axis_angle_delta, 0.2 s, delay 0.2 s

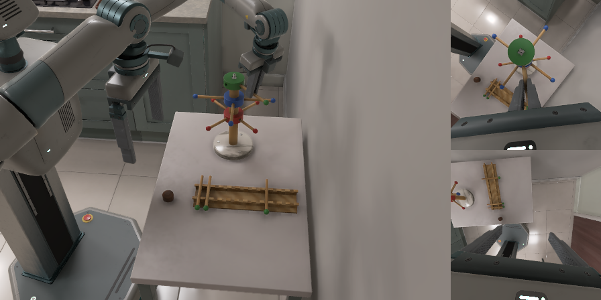R 498 -157 482, 0 0 -100, 0 -100 0, 128. L 615 312 291, -20 13 -97, 54 84 0, 8. Base. Camera 860 -750 1082, -21 69 -69, 96 30 0

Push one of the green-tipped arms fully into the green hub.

right position: 0.0 0.1 0.0; rotation: -0.80 -0.59 -0.07 0.1
left position: -0.2 0.0 -0.1; rotation: -0.82 -0.57 0.03 0.3; gripper: 2.3
base: 0.0 0.0 0.1
